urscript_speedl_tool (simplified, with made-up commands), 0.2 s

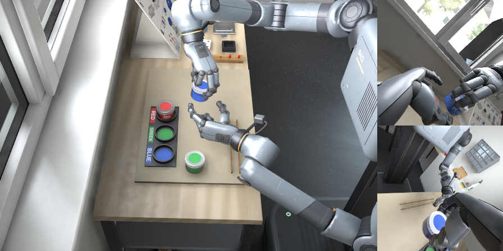R 37 874 906, -15 99 -9, 54 0 -84, 52, tips 16 11 124, 27 81 124, 6 79 124, -13 42 57. L 46 904 846, -26 7 96, 96 4 26, 47, tips 16 -3 123, 27 -89 125, 6 -44 75, -13 -40 67. Camera 1818, 0 76 65, 100 0 0

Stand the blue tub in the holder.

right: speedl(in_tool([0.000, 0.002, -0.008, 0.00, -0.03, -0.08]), a=5)
right: rq_move(156)
right: set_thumb([0.000, 0.000, 0.000])
right: set_index([0.000, 0.000, 0.000])
right: set_middle([0.000, 0.000, 0.000])
right: set_ring([0.000, 0.000, 0.000])
left: speedl(in_tool([-0.001, 0.002, 0.142, 0.00, 0.00, 0.00]), a=5)
left: rq_move(130)
left: set_thumb([0.000, 0.000, 0.000])
left: set_index([0.000, 0.000, 0.000])
left: set_middle([0.000, 0.000, 0.000])
left: set_ring([0.000, 0.000, 0.000])
